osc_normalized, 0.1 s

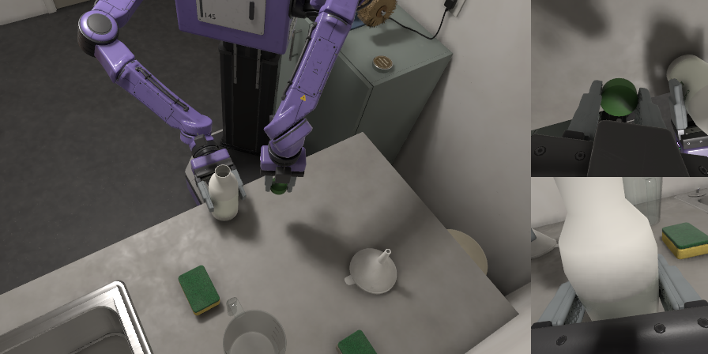R 620 146 82, 75 64 -17, 65 -76 0, 73. L 573 261 137, 0 0 -100, 26 -97 0, 40. Camera 1096 318 978, -53 -9 -84, -26 96 6

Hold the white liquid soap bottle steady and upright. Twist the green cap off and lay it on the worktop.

[0.000, 0.000, 0.000, 0.000, 0.000, 0.000, -0.34, -0.002, 0.001, -0.137, 0.000, 0.000, 0.000, 0.99]
